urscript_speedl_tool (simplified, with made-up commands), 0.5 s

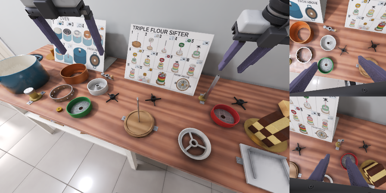R 297 226 340, 7 95 29, 97 0 -24, 50. L -222 192 394, 2 98 21, 100 0 -6, 128. Base. Camera 1288, 0 74 67, 100 0 0

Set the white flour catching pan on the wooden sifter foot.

right: speedl(in_tool([0.037, 0.012, 0.180, -0.06, 0.28, 0.17]), a=5)
right: rq_move(155)
left: speedl(in_tool([0.085, -0.073, 0.210, -0.01, 0.24, 0.02]), a=5)
left: rq_move(0)
set_base([0.000, 0.000, 0.000])
